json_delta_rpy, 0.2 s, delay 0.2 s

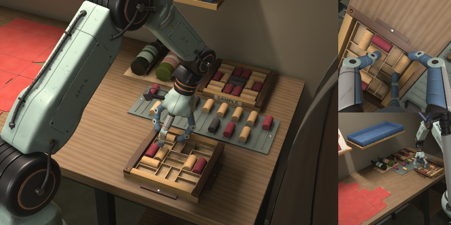R 418 -178 43, -21 23 -95, 97 -10 -23, 66, tips 0 -42 146, 35 22 146, -34 21 146. Base. Camera -543 -395 915, 76 17 -62, 24 -97 3

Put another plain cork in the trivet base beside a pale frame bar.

{"arm": {"position": {"x": 0.7, "y": -1.1, "z": 6.7}, "rotation": {"roll": -0.4, "pitch": 1.5, "yaw": 4.4}, "grip": 0.48}}
